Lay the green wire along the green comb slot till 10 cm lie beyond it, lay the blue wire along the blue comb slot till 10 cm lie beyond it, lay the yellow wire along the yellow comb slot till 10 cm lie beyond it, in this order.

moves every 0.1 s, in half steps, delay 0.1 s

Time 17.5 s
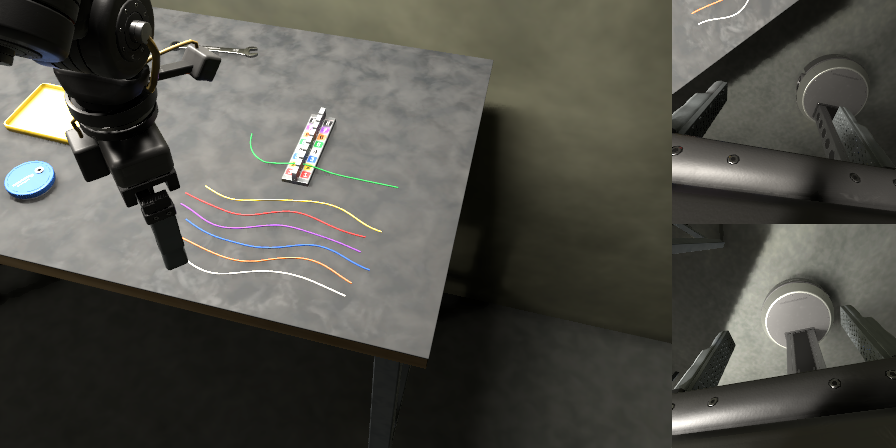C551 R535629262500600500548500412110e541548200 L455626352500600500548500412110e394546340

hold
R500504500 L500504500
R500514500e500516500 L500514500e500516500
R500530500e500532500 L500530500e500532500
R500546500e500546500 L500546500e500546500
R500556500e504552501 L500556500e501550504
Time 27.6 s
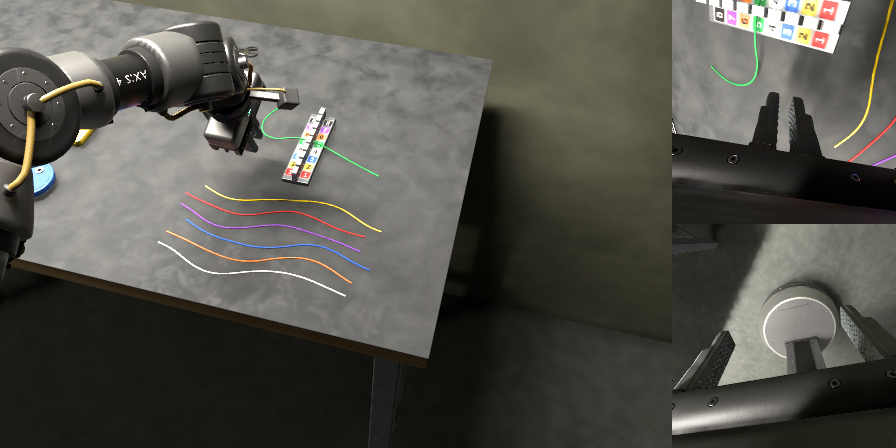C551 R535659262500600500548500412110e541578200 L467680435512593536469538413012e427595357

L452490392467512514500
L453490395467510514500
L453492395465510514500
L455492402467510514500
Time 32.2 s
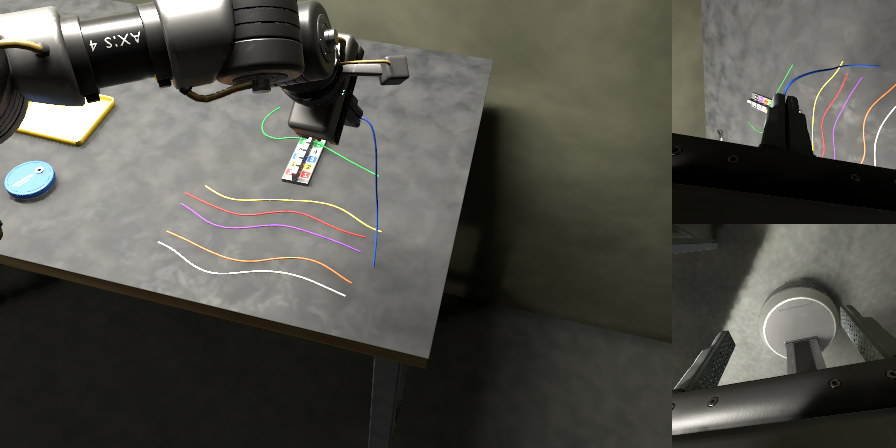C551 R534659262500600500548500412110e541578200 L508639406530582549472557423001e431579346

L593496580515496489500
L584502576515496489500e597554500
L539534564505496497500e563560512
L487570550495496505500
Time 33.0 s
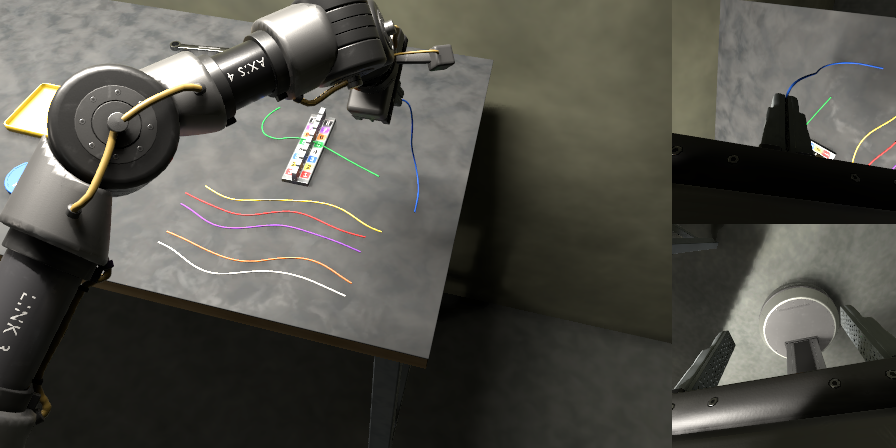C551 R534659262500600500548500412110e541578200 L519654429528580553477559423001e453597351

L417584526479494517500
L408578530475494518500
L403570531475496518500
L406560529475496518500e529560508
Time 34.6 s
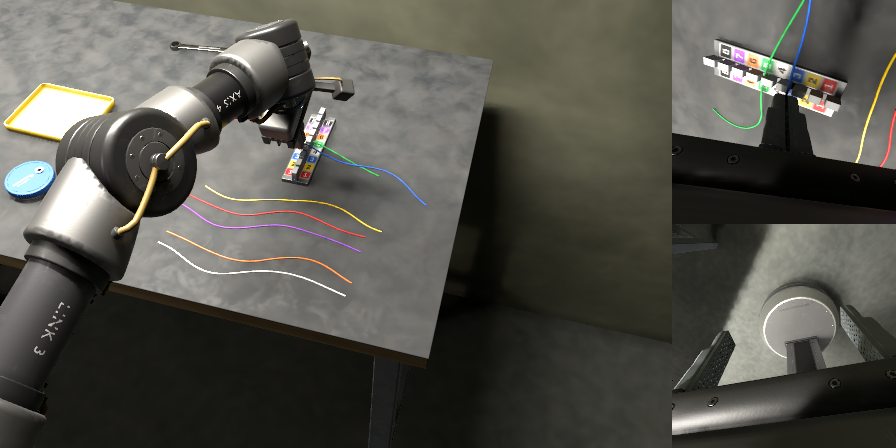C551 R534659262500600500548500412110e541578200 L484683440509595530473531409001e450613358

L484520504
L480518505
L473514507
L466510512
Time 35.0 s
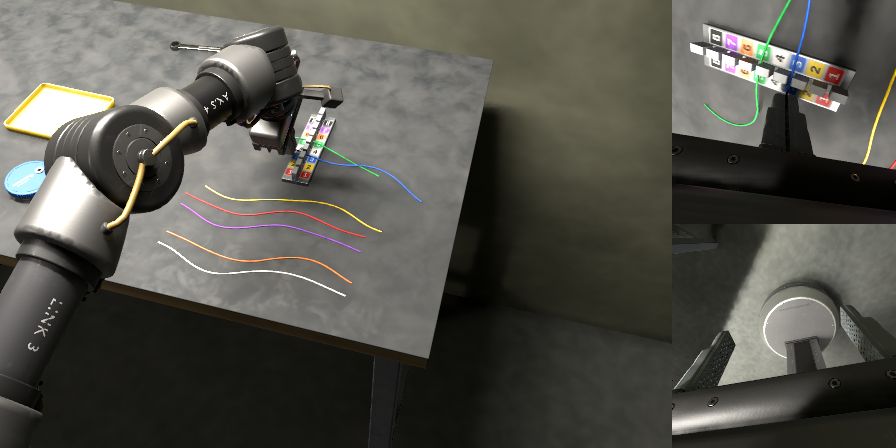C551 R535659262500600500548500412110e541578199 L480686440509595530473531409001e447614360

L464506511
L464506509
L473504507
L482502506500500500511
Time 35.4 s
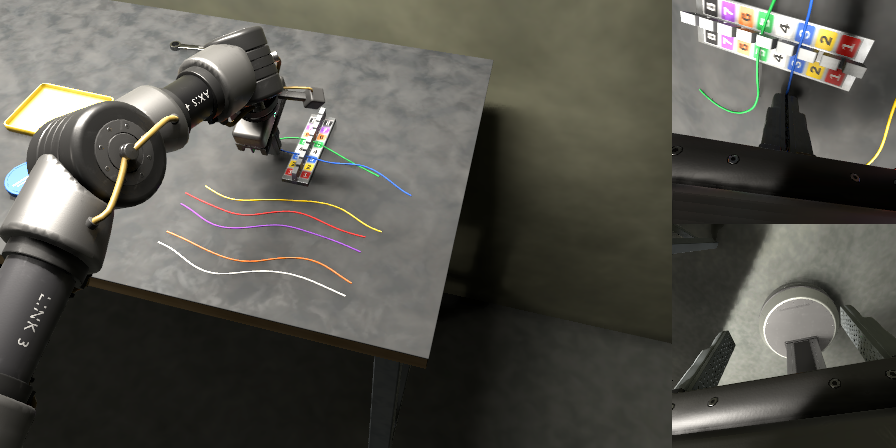C551 R534659262500600500548500412110e541578199 L474688443509595530473531409001e442614361

hold
hold
hold
hold
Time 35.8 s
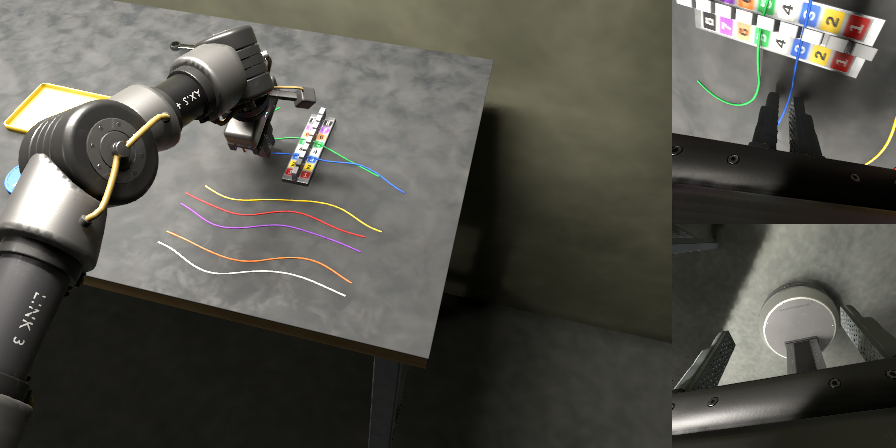C551 R534659262500600500548500412110e541578200 L471689443509595530473531409012e440614362

hold
L497476489
L491454477
L482446464493500502500
L473458452484500506500
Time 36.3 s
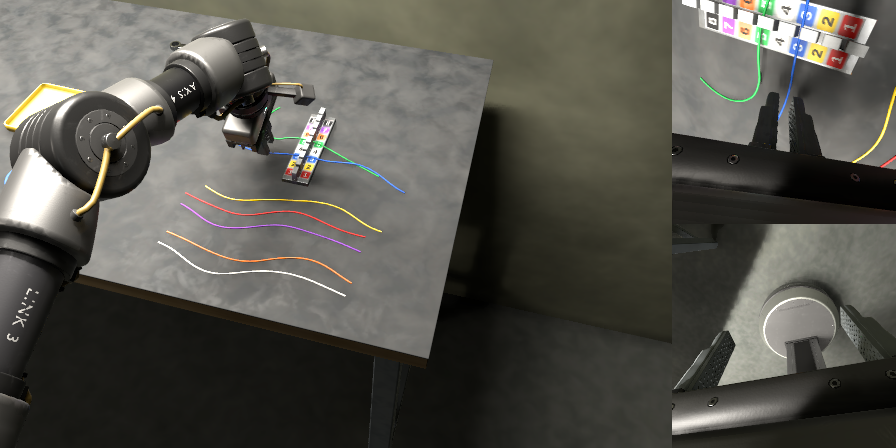C551 R535659262500600500548500412110e541578200 L471685442509595530473531409012e438610361

L465472437475500508500
L456482424468498510500
L447484416464498511500
L449484417466498510500
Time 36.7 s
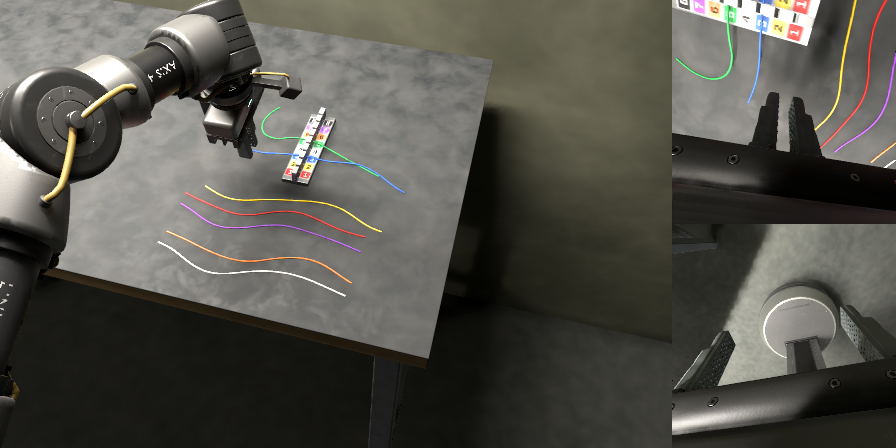C551 R535659262500600500548500412110e541578200 L465678430505599516473517405012e435602359

L465488443476500506500
L484496473
hold
hold
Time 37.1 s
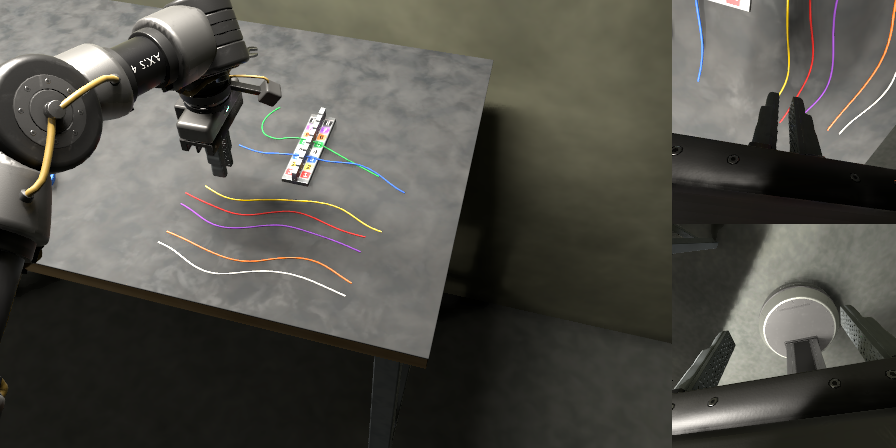C551 R534659262500600500548500412110e541578200 L458676419501600500473501404012e433598357

hold
L496538499499512502500
L494574500499524502500
L496580501500520500500
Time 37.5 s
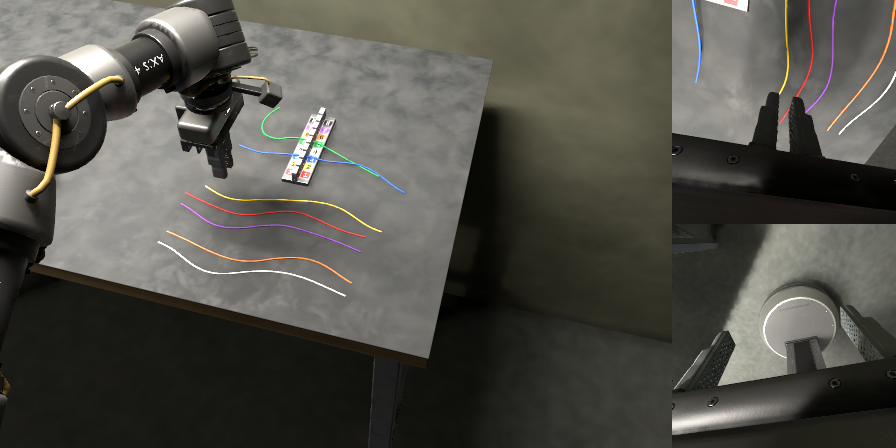C551 R534659262500600500548500412110e541578200 L458678419500600500470500404012e433599358

L498558501
L500530500
L501516498
L502508499
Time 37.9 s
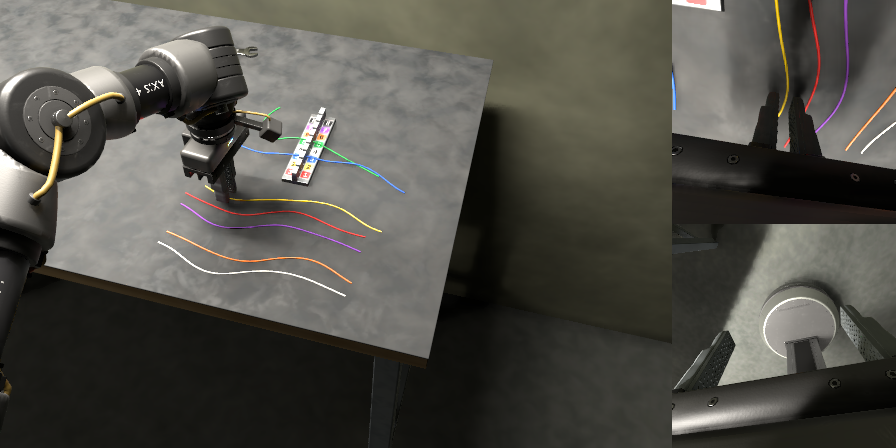C551 R534659262500600500548500412110e541578200 L457691419500600500462500407012e431605360

L500508500
hold
hold
L500504500500500500488
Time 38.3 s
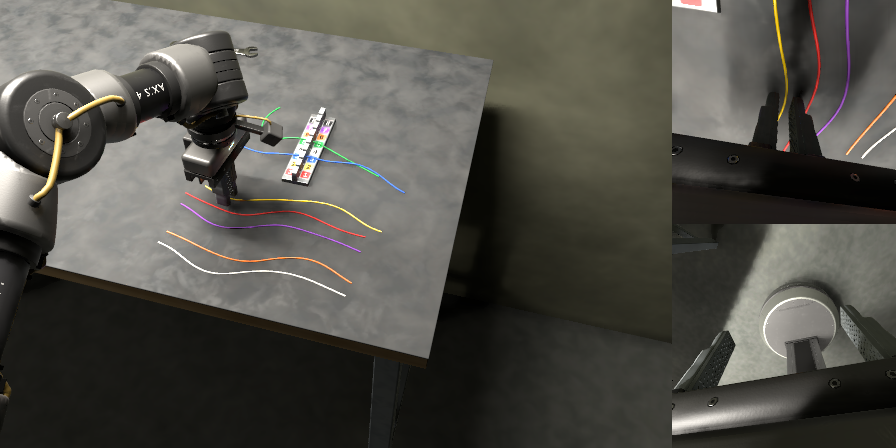C551 R534659262500600500548500412110e541578199 L457692419500600500462500407012e430605361

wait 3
L499504502
hold
hold
L502488501
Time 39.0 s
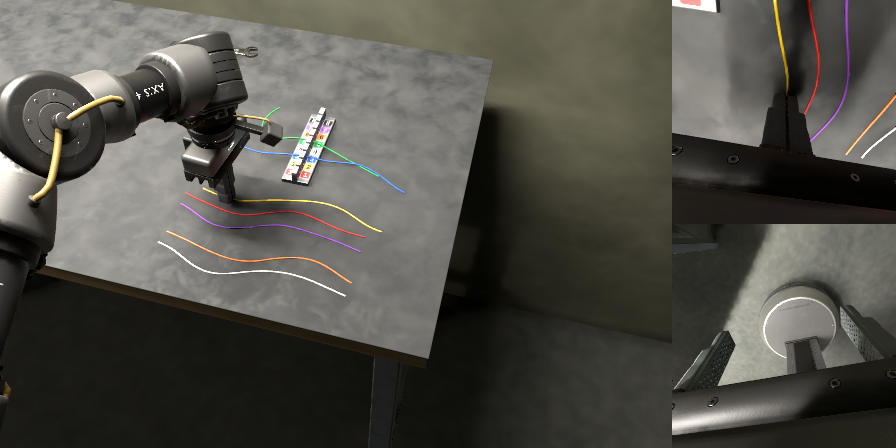C551 R534659262500600500548500412110e541578200 L457692419500600500462500407001e430605361

L506472500
L524452496507500496500
L542438490515500491500
L562424485520500489500
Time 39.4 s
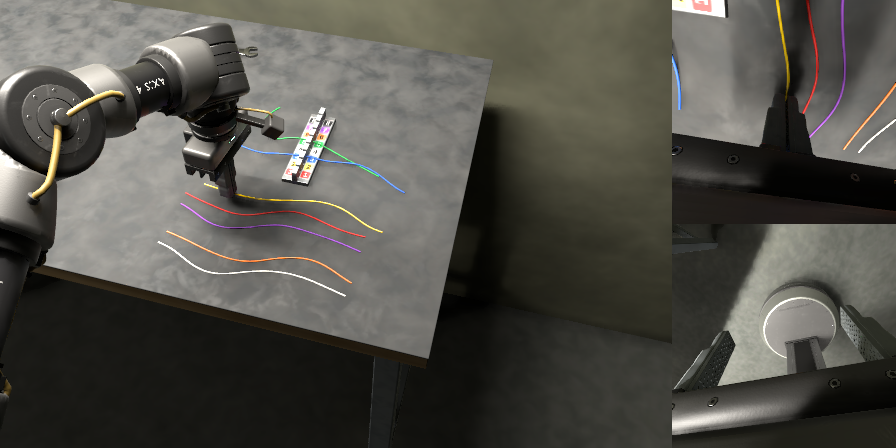C551 R535659262500600500548500412110e541578200 L459687419501600501462501407001e431602360

L572416484522500487500
L579412483522498485500
L579412483525498484500
L579410481525498484500
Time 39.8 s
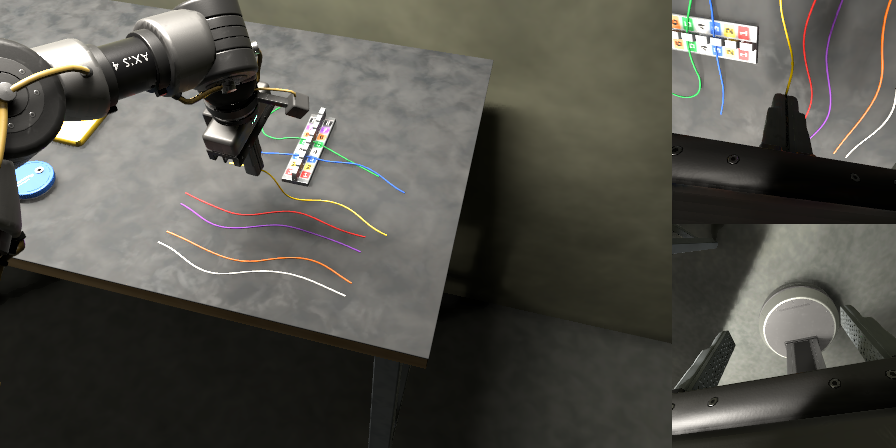C551 R534659262500600500548500412110e541578200 L472672417509598515463518409001e427593355

L579410481525500484500
L579410481523500483500
L581412484523500483500
L584418489525498484500
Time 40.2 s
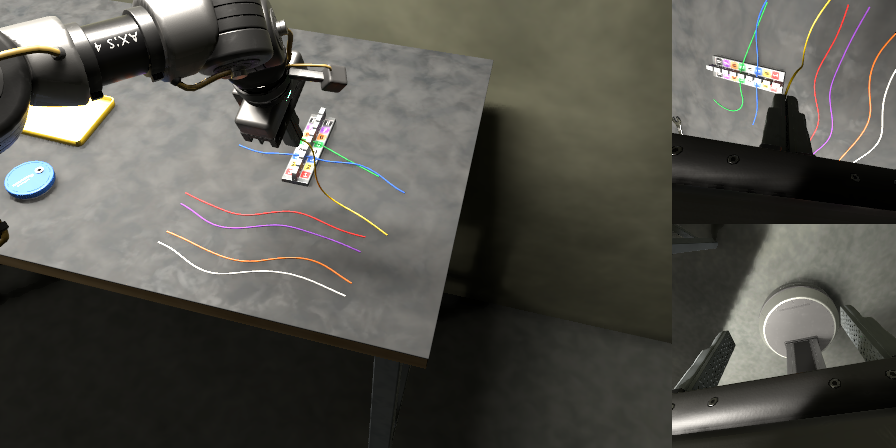C551 R534659262500600500548500412110e541578200 L488655413519593532467537413001e426584350

L590424495529498483500
L597440502527500484500e544498491
L606454513522500485500e562516500
L609470526520498487500e578530502
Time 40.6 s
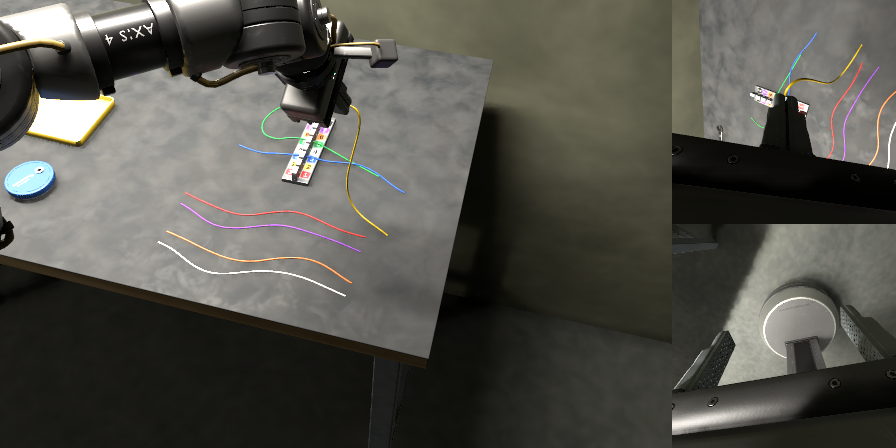C551 R534659262500600500548500412110e541578200 L505640412528583548472555421001e432580346

L609486535520498487500
L587510537515498489500
L557534536
L506562531498496501500
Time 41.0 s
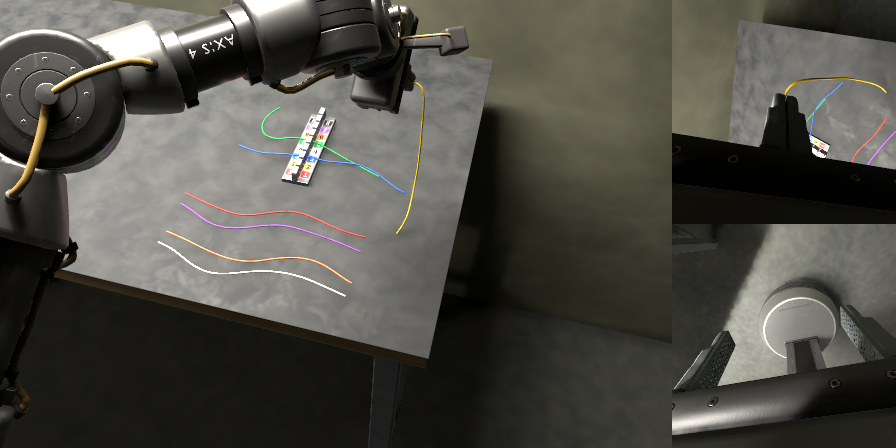C551 R535659262500600500548500412110e541578200 L525637419533575558478566428001e448586346

L464586528487496509500
L438598523482496512500
L432598522480496513500
L428594521480494513500
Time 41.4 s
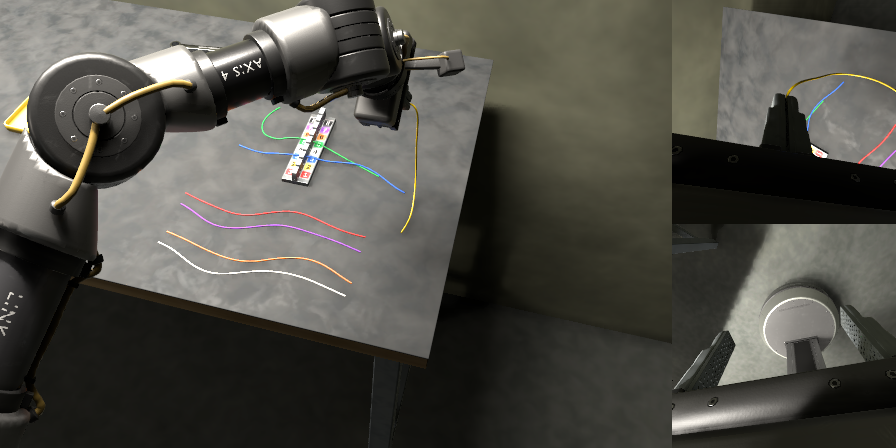C551 R535659262500600500548500412110e541578200 L521651424529579554477560424001e451593350

L424588523477494517500
L415578525475496518500
L408568528470496519500
L401560530470496519500
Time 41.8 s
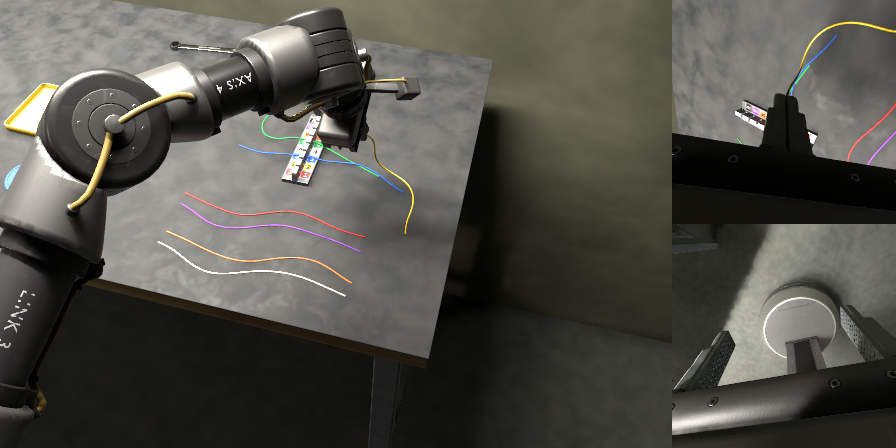C551 R535659262500600500548500412110e541578199 L507669428519589542474546415001e449601354

L404554529470496519500
L437532519
L475512508492498506500
hold
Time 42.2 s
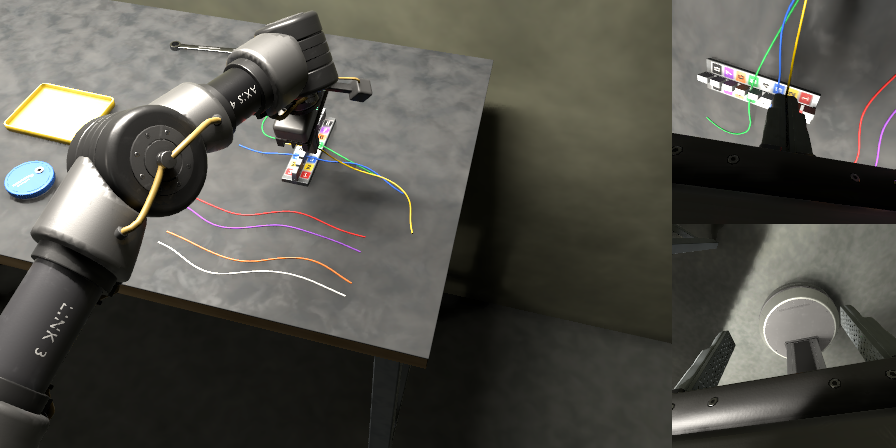C551 R534659262500600500548500412110e541578199 L490679433508596525472526408001e454611356

hold
hold
L482510506
L466518510
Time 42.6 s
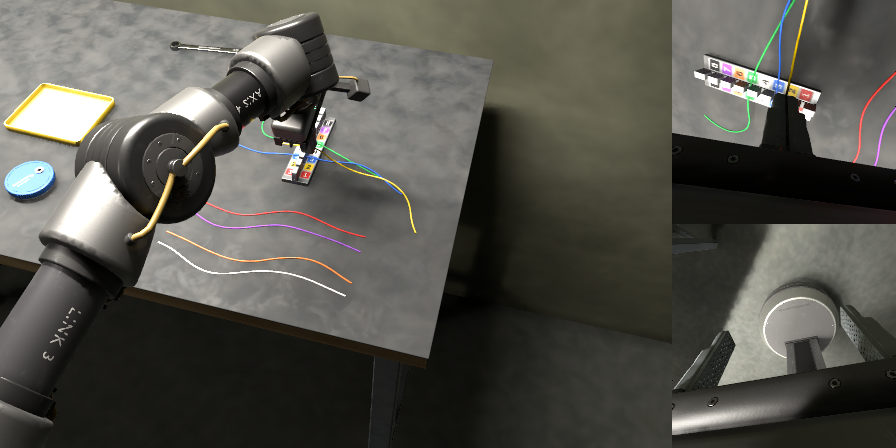C551 R535659262500600500548500412110e541578200 L489679433507597525473526407001e455612356

L458520512
L464518509
L473518507
L482520506
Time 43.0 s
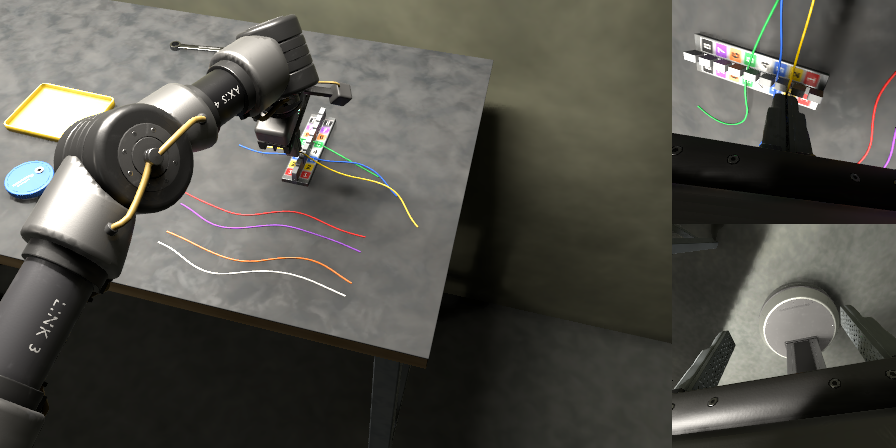C551 R534659262500600500548500412110e541578200 L482683435507597525473526407001e449612358

L484520504
L480520505
L469514508
L457508514
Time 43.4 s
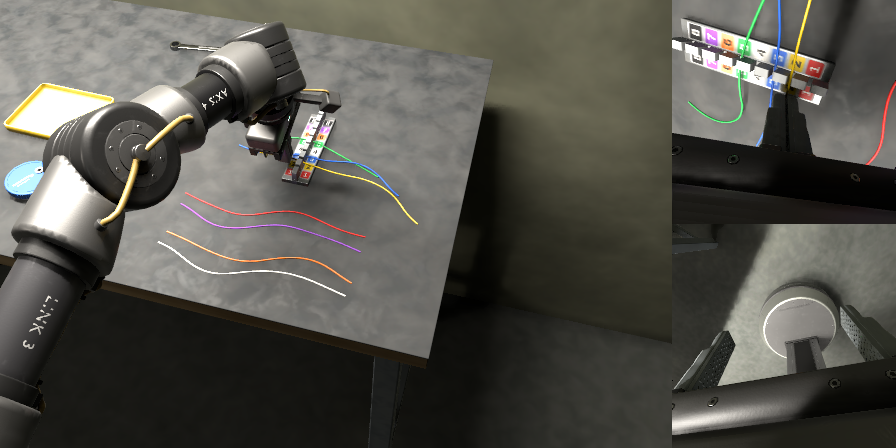C551 R535659262500600500548500412110e541578199 L479687436507597525473526407001e446613360

L453506515
L453506515
L464504509
L480502505500500500511
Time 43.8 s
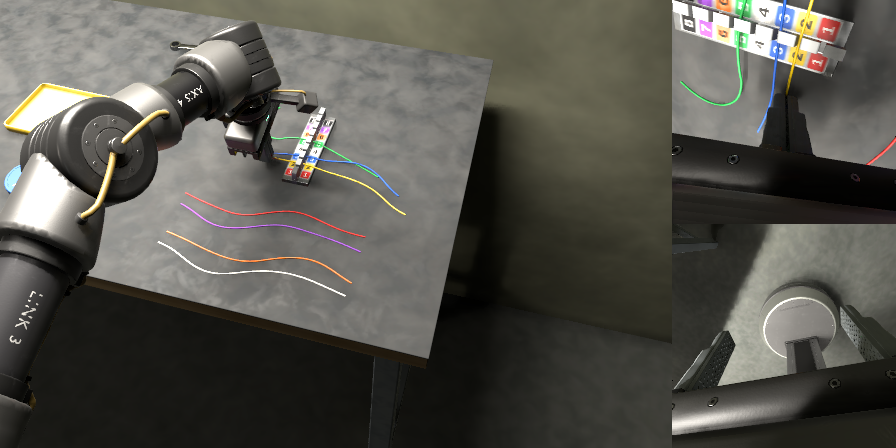C551 R534659262500600500548500412110e541578200 L470689439507597525473526407001e440614362

L493500502
hold
hold
hold
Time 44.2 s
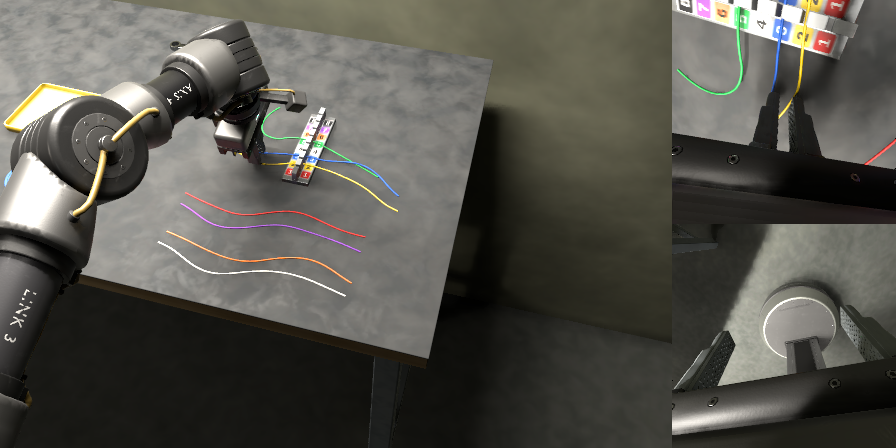C551 R535659262500600500548500412110e541578200 L468689440507597525473526407012e438614362

hold
L496472491
L493446480500500500540
L483428462498500501540
L474426448493500502540
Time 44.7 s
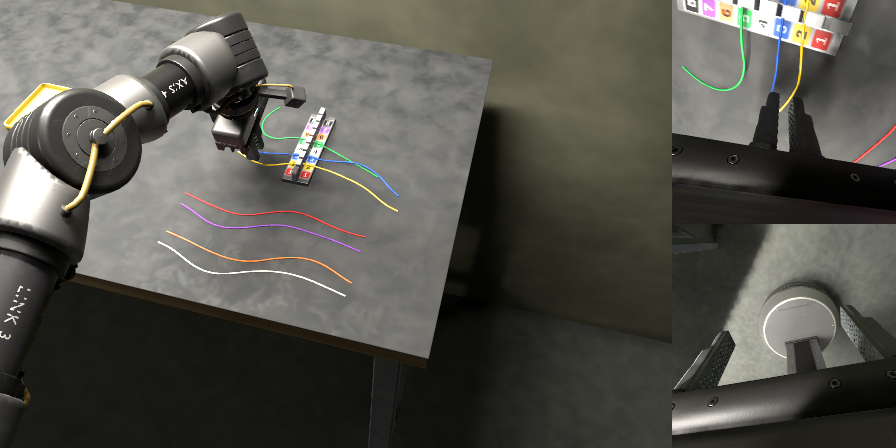C551 R535659262500600500548500412110e541578200 L467685438507597525473526407017e436610361

L467428436489500503540
L463428426486500505540
L461430422484500504540
L462432424486500505535
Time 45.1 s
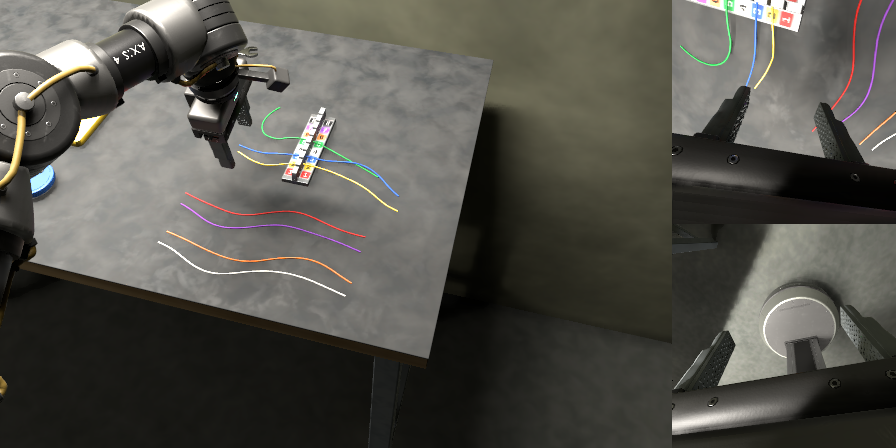C551 R534659262500600500548500412110e541578200 L462671427506598519473520406075e427597358

L474454450489500503500
L490480477
hold
hold
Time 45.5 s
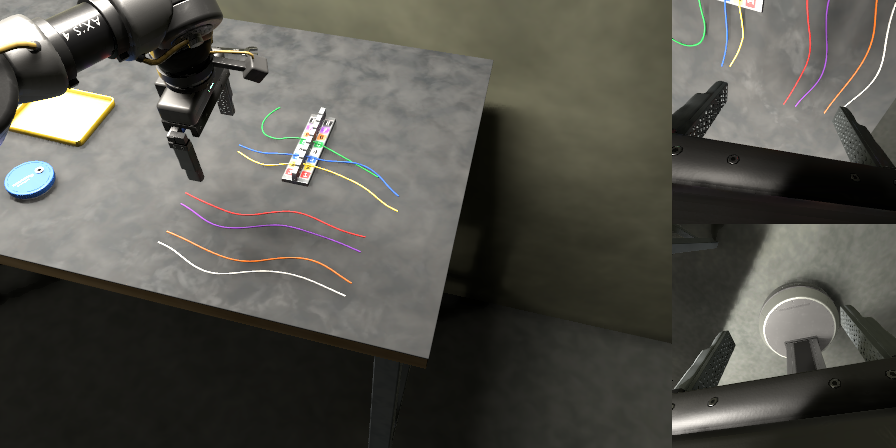C551 R534659261500600500548500412110e541578200 L457661417504599513472514405110e421590354

hold
hold
hold
hold
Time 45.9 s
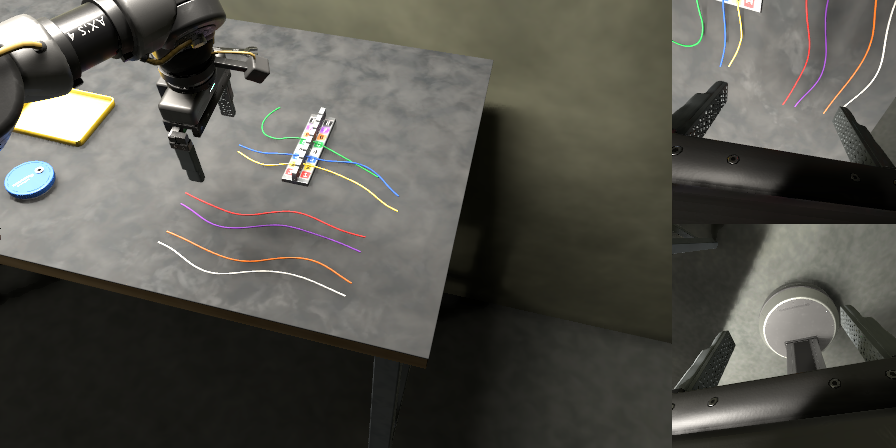C551 R534659262500600500548500412110e541578200 L457661417504599512472513405110e421590354

L500500500
hold
hold
hold
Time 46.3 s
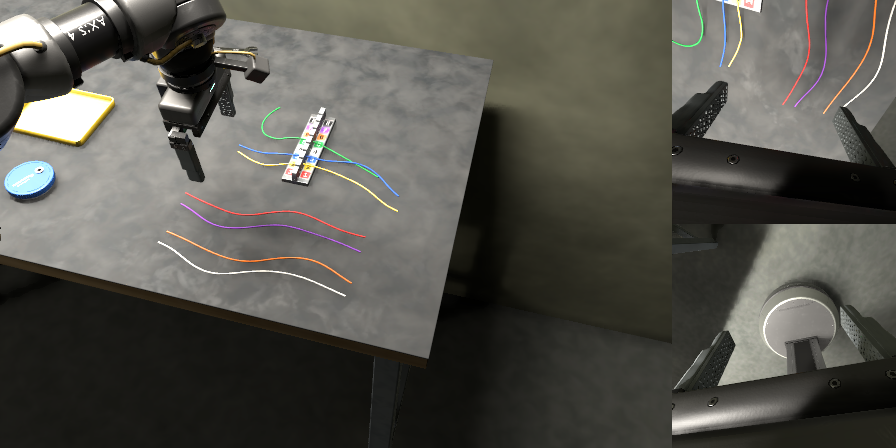C551 R534659262500600500548500412110e541578200 L457662417504599512472513405110e421590354

hold
hold
hold
hold
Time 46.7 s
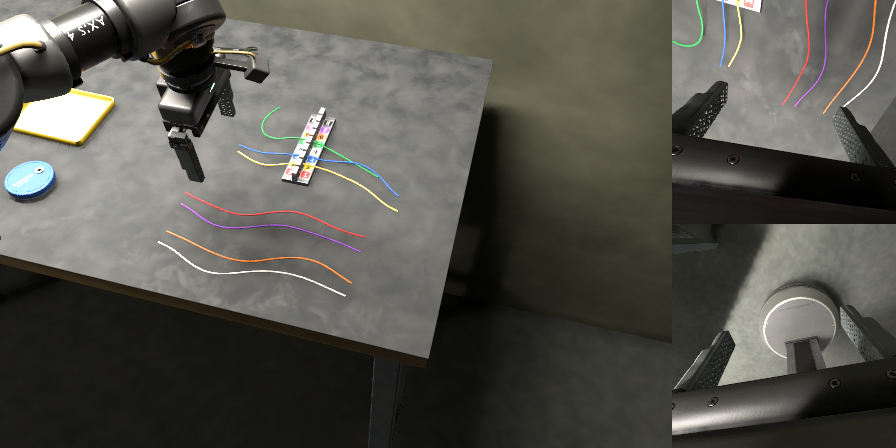C551 R535659262500600500548500412110e541578200 L457662417504599512472513405110e421590354

hold
hold
hold
hold
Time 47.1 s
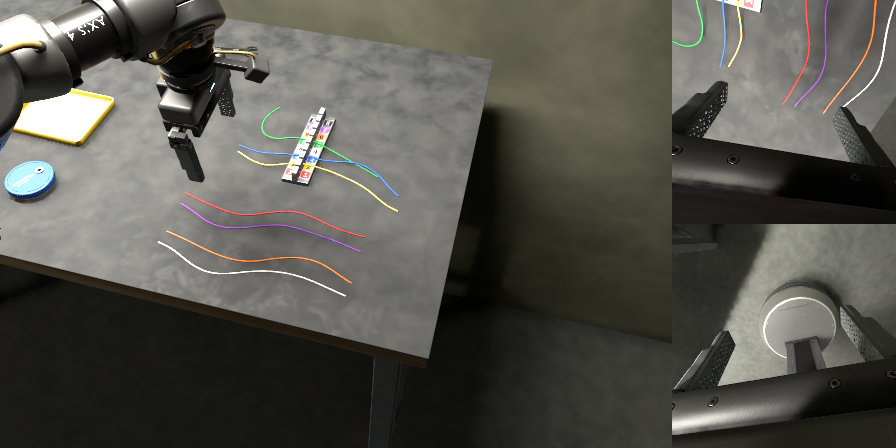C551 R534659262500600500548500412110e541578200 L457662417504599512472513405110e421590354

done
